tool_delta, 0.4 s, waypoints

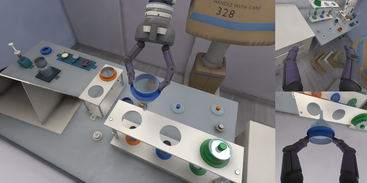R 19 318 264, -16 79 -59, 97 0 -26, 58, tips 0 -39 146, 0 36 147. L 711 330 411, -76 61 -20, -50 -36 79, 126, tips 0 75 146, 0 -74 147. Base. Camera 688, -1 80 59, 100 2 0

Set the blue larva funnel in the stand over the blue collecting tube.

R486577546493500490486t500513498i500480496 L500499500500500500500 B500500500
